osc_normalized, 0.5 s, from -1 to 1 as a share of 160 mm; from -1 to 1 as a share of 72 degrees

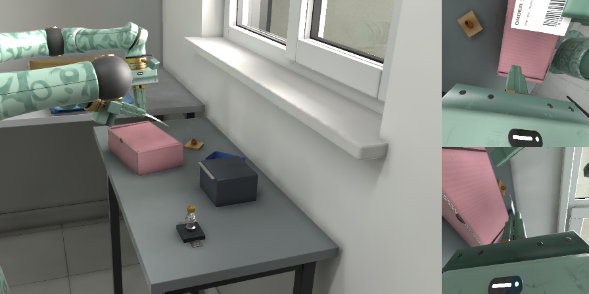R 551 93 911, 90 17 -41, 40 8 91, 0. L 577 205 884, 4 -21 -98, -98 -21 0, 0. Base. Camera 286 -1178 1345, 34 86 -38, 93 -36 4

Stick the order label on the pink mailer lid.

[-0.066, 0.158, -0.034, -0.001, 0.001, 0.012, 1.00, 0.002, 0.003, -0.001, 0.000, 0.000, 0.000, 1.00, 0.000, 0.000, 0.000]
